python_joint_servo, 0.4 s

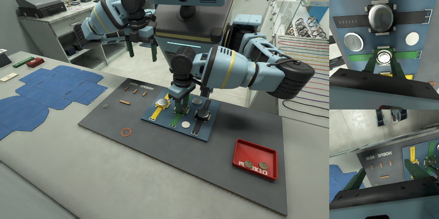R joints 128 31 -57 126 -63 115 -78, 341 -129 180, 0 0 -100, 0 100 0, 110. L joints 125 32 -83 114 -85 96 157, 443 103 45, 0 0 -100, 96 -28 0, 38. Torso joints 327. Base. Camera 869 262 493, -61 -35 -71, -45 89 -5
right.servo_j([2.236, 0.540, -0.998, 2.192, -1.104, 2.009, -1.359])
right.gripper.move(0.110)
left.servo_j([2.179, 0.554, -1.455, 1.994, -1.480, 1.683, 2.739])
left.gripper.move(0.038)
torso.move(0.327)
base.move(0.000, 0.000, 0.000)

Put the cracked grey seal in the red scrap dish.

left.servo_j([2.188, 0.553, -1.447, 1.993, -1.470, 1.691, 2.740])
left.gripper.move(0.036)
